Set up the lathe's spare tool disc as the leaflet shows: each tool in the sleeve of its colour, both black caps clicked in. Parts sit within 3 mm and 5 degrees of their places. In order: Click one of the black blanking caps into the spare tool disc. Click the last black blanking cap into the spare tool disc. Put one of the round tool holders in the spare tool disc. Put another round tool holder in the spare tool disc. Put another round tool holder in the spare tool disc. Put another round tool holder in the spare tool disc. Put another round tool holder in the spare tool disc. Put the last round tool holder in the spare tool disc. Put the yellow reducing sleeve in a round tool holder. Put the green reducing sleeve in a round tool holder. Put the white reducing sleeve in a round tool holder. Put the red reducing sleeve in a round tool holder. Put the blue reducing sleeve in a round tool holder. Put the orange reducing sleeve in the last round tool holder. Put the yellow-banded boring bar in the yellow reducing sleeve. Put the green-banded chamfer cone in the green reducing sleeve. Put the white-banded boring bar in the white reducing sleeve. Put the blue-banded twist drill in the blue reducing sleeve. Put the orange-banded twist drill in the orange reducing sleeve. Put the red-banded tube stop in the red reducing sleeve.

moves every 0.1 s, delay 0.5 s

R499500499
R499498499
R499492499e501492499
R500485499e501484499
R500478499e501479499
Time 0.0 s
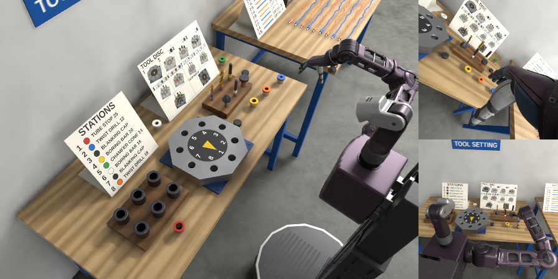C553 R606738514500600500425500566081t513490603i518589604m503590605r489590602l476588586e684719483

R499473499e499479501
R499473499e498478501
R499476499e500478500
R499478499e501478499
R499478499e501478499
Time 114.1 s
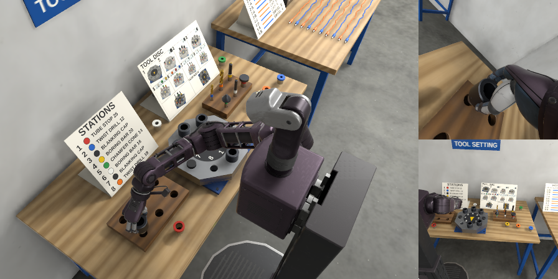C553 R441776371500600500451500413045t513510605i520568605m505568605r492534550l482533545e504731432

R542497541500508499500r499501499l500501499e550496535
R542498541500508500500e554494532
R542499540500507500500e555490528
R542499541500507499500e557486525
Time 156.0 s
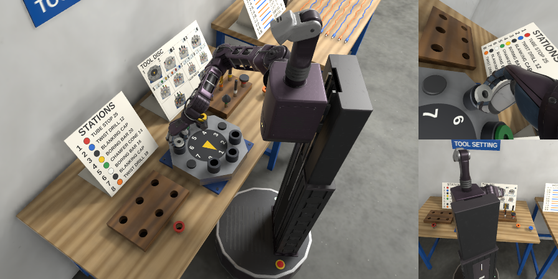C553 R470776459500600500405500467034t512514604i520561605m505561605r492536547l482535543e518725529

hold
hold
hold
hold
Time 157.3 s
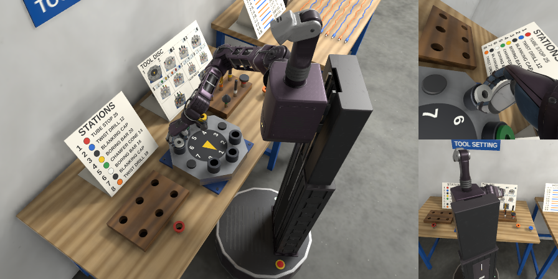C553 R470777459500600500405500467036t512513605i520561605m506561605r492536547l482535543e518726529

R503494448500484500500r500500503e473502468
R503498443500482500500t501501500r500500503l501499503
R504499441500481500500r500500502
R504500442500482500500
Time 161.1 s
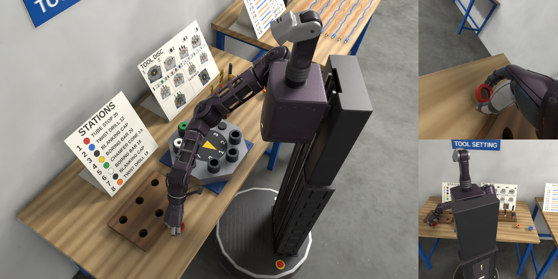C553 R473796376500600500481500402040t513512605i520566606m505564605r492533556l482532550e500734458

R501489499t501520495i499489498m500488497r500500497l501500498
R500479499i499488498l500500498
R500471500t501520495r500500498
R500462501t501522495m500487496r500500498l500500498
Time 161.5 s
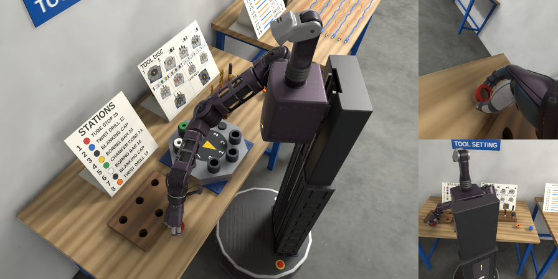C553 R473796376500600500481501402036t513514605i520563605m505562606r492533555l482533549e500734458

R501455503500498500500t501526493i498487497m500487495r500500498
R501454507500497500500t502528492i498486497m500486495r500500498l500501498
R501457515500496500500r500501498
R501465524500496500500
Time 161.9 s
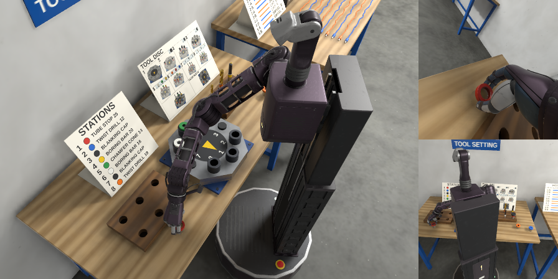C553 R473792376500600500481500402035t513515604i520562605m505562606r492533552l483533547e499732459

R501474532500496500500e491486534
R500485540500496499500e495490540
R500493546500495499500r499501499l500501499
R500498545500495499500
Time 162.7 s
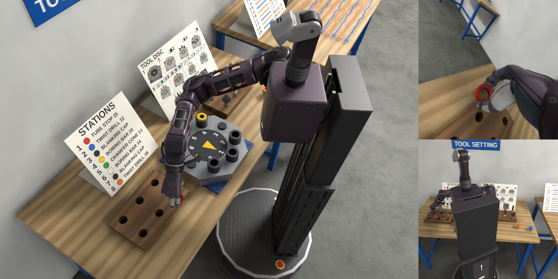C553 R473764390499600500489500401034t513515605i520561605m506561605r492534548l482534544e490720478

hold
R500499500
hold
hold
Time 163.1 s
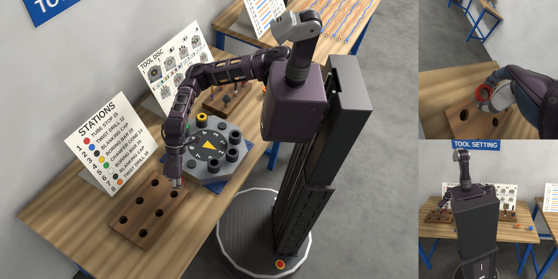C553 R473763406499600499494499400034t513515605i520561605m506561605r491535547l482535543e492720493

hold
B493499500
B480497500
B465496499
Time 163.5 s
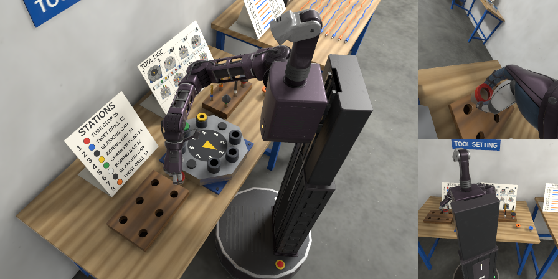C553 R473763410500600500496500400034t513515605i520561605m506561605r491535547l482535543e493719496

B453494499
B443493499
B439492499
B438492499
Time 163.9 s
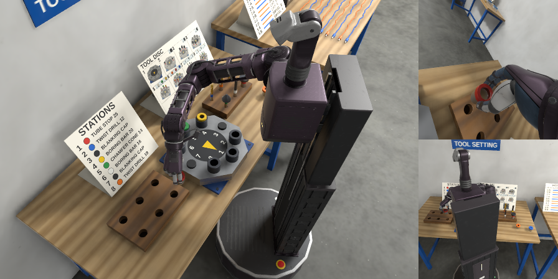C553 R474764410501600500496500400034t513515605i520561605m506561605r491535547l482535543e493719496

B442493499
B449494499
B459495499
B472496500
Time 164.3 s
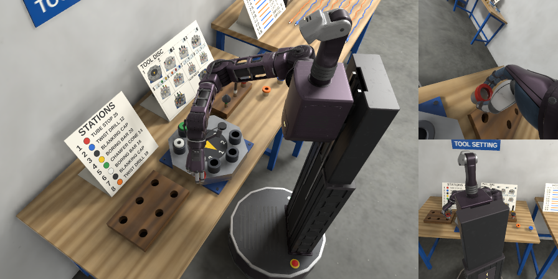C553 R496763411500600500496500400034t513515605i520561605m506561605r491535547l482535543e512719497

B487498500
hold
hold
hold
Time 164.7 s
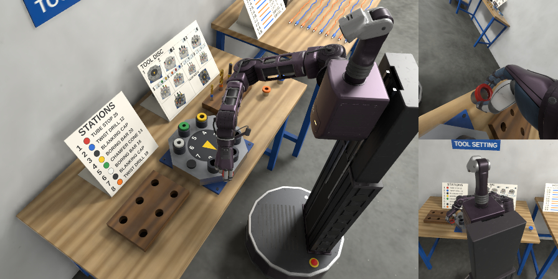C553 R520763413500600500495500400034t513515605i520561605m506561605r491535547l482535543e537719499

hold
hold
hold
hold
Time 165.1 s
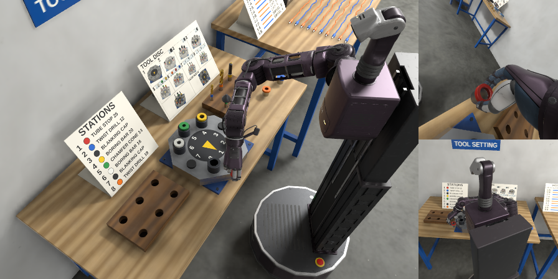C553 R524763413500600500495500400034t513515605i520561605m506561605r491535547l482535543e544719499

R500500507500499500500
R501499517500498500500
R502499531500496500500
R501500542500495500500
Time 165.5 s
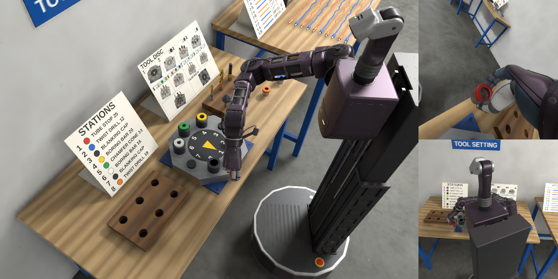C553 R524763413500600500495500400034t513515605i520561605m506561605r491535547l482535543e544719499

R501500550500494500500
R501500552500494500500
R501501548501494500500
R501503539501495500500
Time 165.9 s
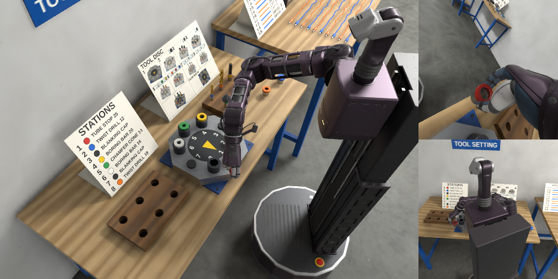C553 R524763418500600500497500400034t513515605i520561605m506561605r491535547l482535543e545719502

R500507527501496500500
R500510515500497499500
R500508506
R501504501
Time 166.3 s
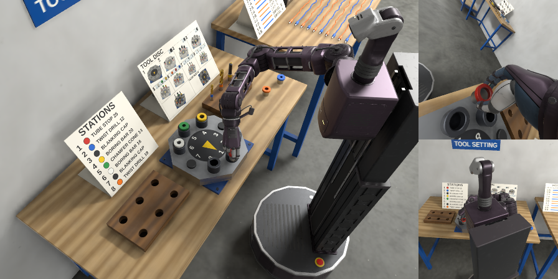C553 R525763438500600500505500400034t513515605i520561605m506561605r491535547l482535543e552718518

R501501499
hold
hold
hold
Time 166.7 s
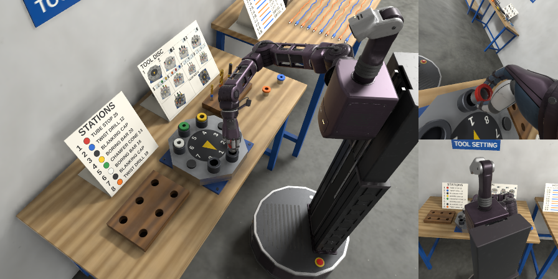C553 R525766449501600500511500401034t513515605i520561605m506561605r491535547l482535543e557718525

R501502498
R501504498
R501505498501500501500
R500505499
R501505499
R501505499t504528492r500501499
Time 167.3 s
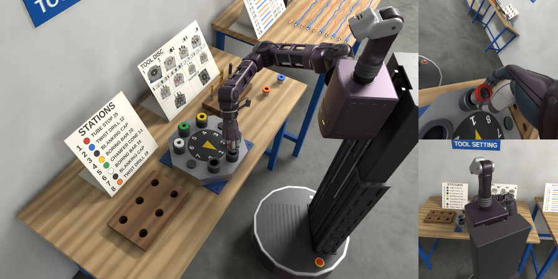C553 R525767449501600500511500401034t513515605i520561605m506561605r491535547l482535543e557718525

R501505499
R501506499
R501506499
R500505499
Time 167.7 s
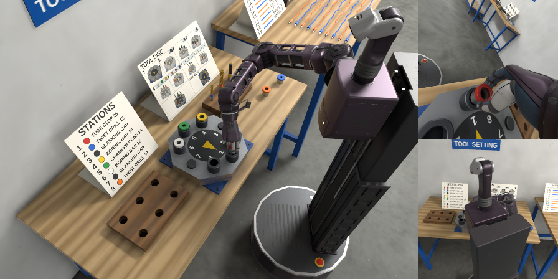C553 R524769449500600501511501401034t513515605i520561605m506561605r491535547l482535543e557719525

R500505499
R501505499t501528492m499486495e500500500
R501505499
R501505499
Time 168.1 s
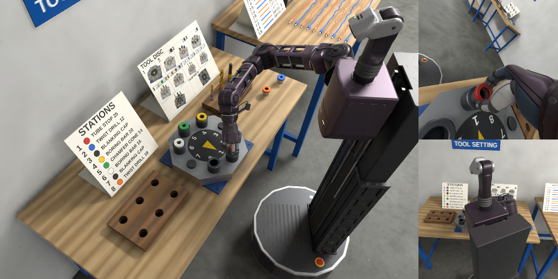C553 R525772449500600501511501401034t515514605i520562605m506561605r491536547l482535543e558721524

R501505499
R501506499
R501505499t500528492
R501505499
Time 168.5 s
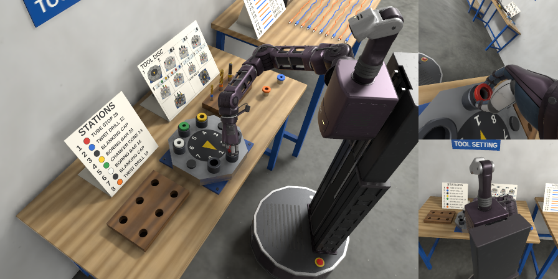C553 R524774449500600501511501401034t515514605i520562605m505561605r491536547l482535543e558721524

R501506500
R501508500
R500499500
R500499500
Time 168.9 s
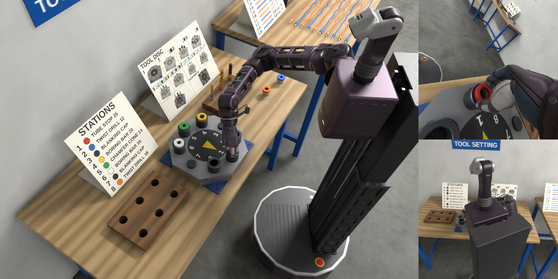C553 R525777449500600501511501401034t515514605i520562605m505561605r491536547l482535543e558722523

hold
R501500499500500500500
hold
Rt500528492
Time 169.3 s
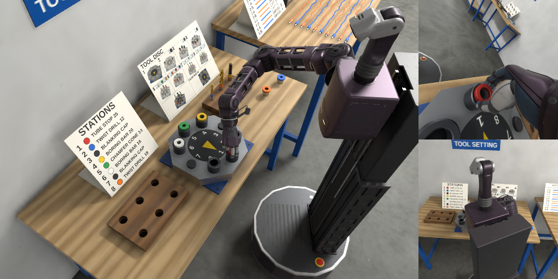C553 R525777448499600500511500401034t514514605i520561605m505560604r491536547l482535543e558723523

Rt499515497i499493499m500493498
R500499499t501500500i500499500m500499500
R500495499t501498500i500502500m500502500
R501491499t501496500i500504500m500504500
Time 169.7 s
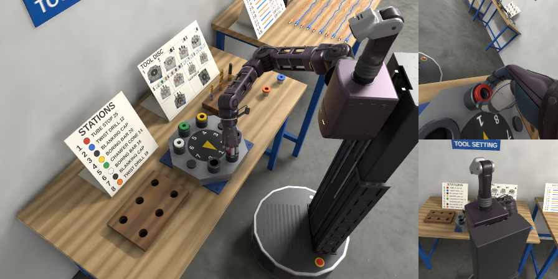C553 R525777449500600500511500401034t514514605i520561605m505560605r491536547l482535543e558723523

R502486502t500492500i500510500m500510500r500500501l500500501
R504484508500501500500t499489500i500514500m500514500r500498505l501498502
R507486517t499492500i500510500r500499504l500498504
R511491528500502500500t499497500l500499503
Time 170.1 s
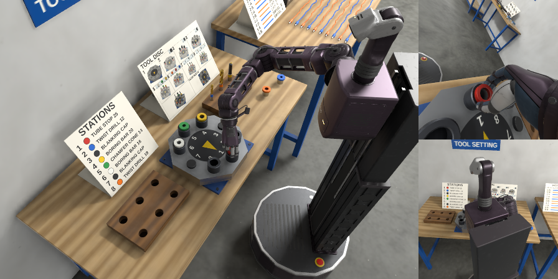C553 R524777449500600500511500401037t513512605i520562606m505561605r491536547l482535543e558723523

R515496538500502500500m501502500r500500502l500500502
R518499546500502500500
R520500551500502499500r500500502l500500501
R520500551501503499500l500500501
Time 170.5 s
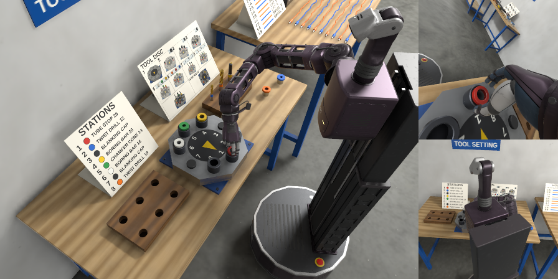C553 R525772451500600500510500401057t513503605i520574606m505573605r492534550l482534544e559720526

R520500550501503500500r500500502l500500501
R519500550500503500500l501500501e539478525
R518500547500502499500r500500502l501500501
R516500542500502499500l500500501
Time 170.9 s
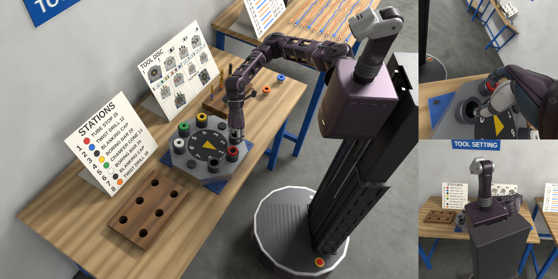C553 R532770468499600500507500400061t513502605i520576606m505576605r492534552l482533547e569717537

R512500532l500500502
R508500522501501500500
R505500512501501500500
R503500505r500499500
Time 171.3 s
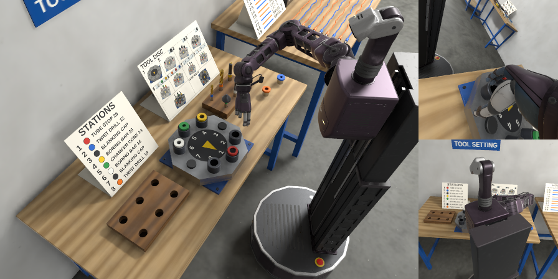C553 R540770489499600500503500400061t513502605i520576606m506576605r492534554l482533548e586710549

hold
hold
hold
hold
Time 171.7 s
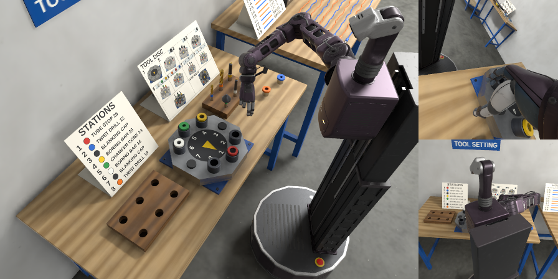C553 R544770501500600500501500400061t513502605i520576606m506576605r492534555l482533550e595704553

hold
R499500498
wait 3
B501499495
B502495482
